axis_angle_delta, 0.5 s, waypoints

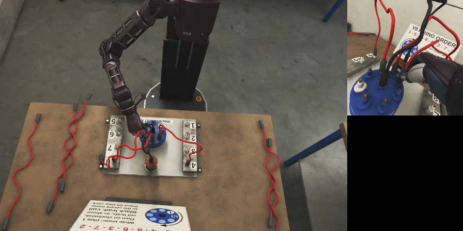R 539 -199 972, 16 42 -89, 95 17 25, 5, tips 21 35 105, 17 55 107, 2 51 107, -8 34 55, -18 33 50. Base. Camera 983 -153 2069, -44 7 -90, -2 100 8

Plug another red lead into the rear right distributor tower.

position: -0.2 0.3 -2.4; rotation: -0.02 1.00 0.01 3.7; gripper: 0.0; thumb: -0.8 1.0 -0.6; index: 0.0 -1.3 -0.3; middle: 0.1 -1.2 -0.5; ring: 0.0 0.0 0.0; little: 0.1 0.0 0.0
base: 0.0 0.0 0.0
